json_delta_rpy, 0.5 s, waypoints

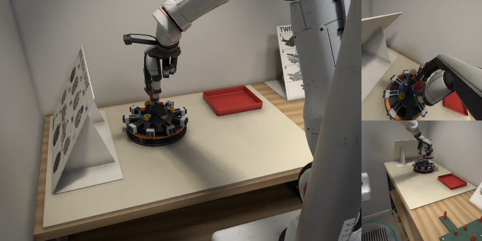R 703 181 164, 1 8 -100, 100 -8 0, 44, tips 21 34 177, 33 99 178, 9 99 178, -14 58 93, -30 55 84. Base. Camera -248 370 628, 82 -24 -52, -29 -96 -2

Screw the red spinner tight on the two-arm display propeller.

{"arm": {"position": {"x": 0.8, "y": 0.2, "z": 3.4}, "rotation": {"roll": -4.6, "pitch": 0.8, "yaw": 4.6}, "thumb": {"thumb_x": 0.2, "thumb_y": -0.5, "thumb_z": -0.3}, "index": {"index_x": 0.0, "index_y": -0.1, "index_z": 0.0}, "middle": {"middle_x": -0.1, "middle_y": -0.7, "middle_z": -0.1}, "ring": {"ring_x": 0.0, "ring_y": -0.5, "ring_z": 0.6}, "little": {"little_x": 0.0, "little_y": 0.2, "little_z": -0.5}}, "base": {"forward": 0.0, "left": 0.1, "turn_left": 0.0}}
